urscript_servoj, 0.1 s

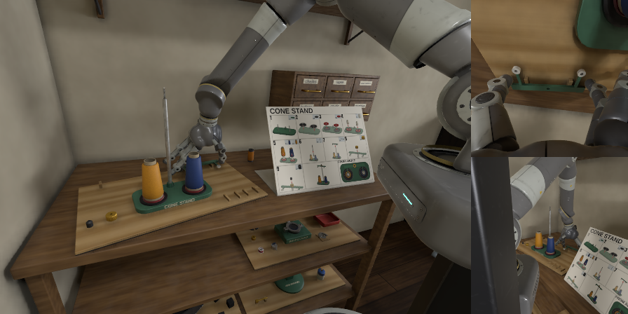R joints 35 49 19 95 -54 33 -41, 666 -262 824, 22 -20 -96, 68 74 0, 144, tips 0 -85 176, 30 124 157, 0 82 178, -30 124 157. Torso joints 755. Base. Camera 347 447 1170, 24 -89 -38, -96 -28 5
servoj([0.6123, 0.8569, 0.3402, 1.6543, -0.9462, 0.5769, -0.7127])
rq_move(14)
set_thumb([0.000, -0.085, 0.176])
set_index([0.030, 0.124, 0.157])
set_middle([0.000, 0.082, 0.178])
set_ring([-0.030, 0.124, 0.157])
set_torso([0.755])
set_base([0.000, 0.000, 0.0000])

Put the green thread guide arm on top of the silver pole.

servoj([0.6059, 0.8741, 0.3291, 1.6452, -0.9510, 0.5608, -0.7014])
rq_move(27)
set_thumb([0.000, -0.081, 0.175])
set_index([0.030, 0.124, 0.158])
set_middle([0.000, 0.078, 0.178])
set_ring([-0.030, 0.124, 0.158])
